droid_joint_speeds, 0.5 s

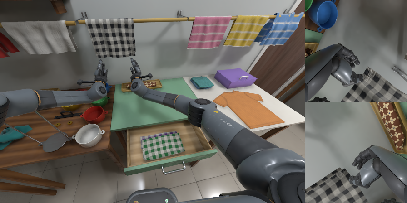R joints 69 16 -76 47 -44 -42 -75, 812 53 1060, 68 31 66, 72 -15 -67, 30, tips 16 23 124, 26 70 125, 6 70 125, -13 40 67. L joints 84 58 -115 76 -34 -52 -48, 794 254 1065, 72 -18 67, -69 -30 66, 30, tips 17 -24 123, 26 -70 125, 6 -70 125, -13 -40 66. Torso joints 597. Base. Head -6 45. Camera 131 -8 1354, 71 -7 -70, -10 -100 0

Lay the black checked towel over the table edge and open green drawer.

[0.12, -0.08, 0.02, -0.21, 0.04, 0.13, 0.02, 0.69, 0.000, 0.000, 0.000, 0.000, 0.000, 0.000, 0.000, 0.000, 0.000, 0.000, 0.000, 0.000, 0.06, -0.02, 0.04, -0.12, 0.03, 0.14, -0.01, 0.69, 0.000, 0.000, 0.000, 0.000, 0.000, 0.000, 0.000, 0.000, 0.000, 0.000, 0.000, 0.000, 0.000, 0.000, 0.000, 0.000, 0.00, 0.00]
